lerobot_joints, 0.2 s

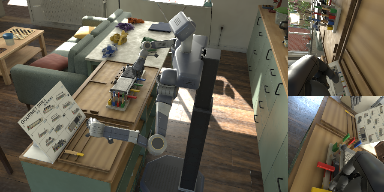R joints 82 85 -91 114 112 -65 -49, 361 -222 161, 0 0 -100, 26 96 0, 0, tips 21 44 80, 18 45 123, 6 43 75, -10 40 66, -23 39 59. L joints 88 58 -78 84 106 -71 -119, 488 370 114, 65 -5 -76, 2 100 -6, 18, tips 16 -23 124, 15 -70 126, 6 -43 74, -10 -40 66, -22 -39 59. Torso joints 608. Base. Camera -85 1356 1154, 20 -79 -58, -96 -27 3
{"right_j1.pos": 82.4, "right_j2.pos": 85.2, "right_j3.pos": -91.5, "right_j4.pos": 114.1, "right_j5.pos": 112.0, "right_j6.pos": -64.6, "right_j7.pos": -49.2, "right_grip.pos": 0, "right_thumb_x.pos": 21.0, "right_thumb_y.pos": 43.7, "right_thumb_z.pos": 80.4, "right_index_x.pos": 17.7, "right_index_y.pos": 45.0, "right_index_z.pos": 123.5, "right_middle_x.pos": 6.0, "right_middle_y.pos": 43.2, "right_middle_z.pos": 74.7, "right_ring_x.pos": -10.0, "right_ring_y.pos": 40.3, "right_ring_z.pos": 66.4, "right_little_x.pos": -22.5, "right_little_y.pos": 38.7, "right_little_z.pos": 59.4, "left_j1.pos": 87.8, "left_j2.pos": 58.4, "left_j3.pos": -78.1, "left_j4.pos": 84.1, "left_j5.pos": 106.4, "left_j6.pos": -70.9, "left_j7.pos": -118.7, "left_grip.pos": 19, "left_thumb_x.pos": 15.6, "left_thumb_y.pos": -23.3, "left_thumb_z.pos": 124.5, "left_index_x.pos": 15.4, "left_index_y.pos": -69.9, "left_index_z.pos": 125.7, "left_middle_x.pos": 6.5, "left_middle_y.pos": -43.5, "left_middle_z.pos": 74.0, "left_ring_x.pos": -9.8, "left_ring_y.pos": -40.1, "left_ring_z.pos": 66.0, "left_little_x.pos": -21.5, "left_little_y.pos": -38.9, "left_little_z.pos": 59.4, "t1.pos": 608.2, "forward.pos": 0.0, "left.pos": 0.0, "turn_left.pos": 0.0}

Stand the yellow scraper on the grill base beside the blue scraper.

{"right_j1.pos": 82.4, "right_j2.pos": 85.2, "right_j3.pos": -91.6, "right_j4.pos": 114.0, "right_j5.pos": 111.9, "right_j6.pos": -64.5, "right_j7.pos": -49.2, "right_grip.pos": 0, "right_thumb_x.pos": 21.5, "right_thumb_y.pos": 43.8, "right_thumb_z.pos": 79.8, "right_index_x.pos": 16.9, "right_index_y.pos": 47.6, "right_index_z.pos": 124.1, "right_middle_x.pos": 6.0, "right_middle_y.pos": 43.2, "right_middle_z.pos": 74.6, "right_ring_x.pos": -10.1, "right_ring_y.pos": 40.2, "right_ring_z.pos": 66.7, "right_little_x.pos": -22.7, "right_little_y.pos": 39.2, "right_little_z.pos": 59.2, "left_j1.pos": 90.6, "left_j2.pos": 54.5, "left_j3.pos": -74.8, "left_j4.pos": 77.3, "left_j5.pos": 109.1, "left_j6.pos": -73.1, "left_j7.pos": -134.5, "left_grip.pos": 20, "left_thumb_x.pos": 15.9, "left_thumb_y.pos": -23.5, "left_thumb_z.pos": 124.5, "left_index_x.pos": 15.3, "left_index_y.pos": -69.7, "left_index_z.pos": 125.7, "left_middle_x.pos": 6.4, "left_middle_y.pos": -43.5, "left_middle_z.pos": 73.8, "left_ring_x.pos": -9.9, "left_ring_y.pos": -40.1, "left_ring_z.pos": 66.0, "left_little_x.pos": -21.4, "left_little_y.pos": -39.1, "left_little_z.pos": 59.0, "t1.pos": 608.8, "forward.pos": 0.0, "left.pos": -0.1, "turn_left.pos": 0.0}
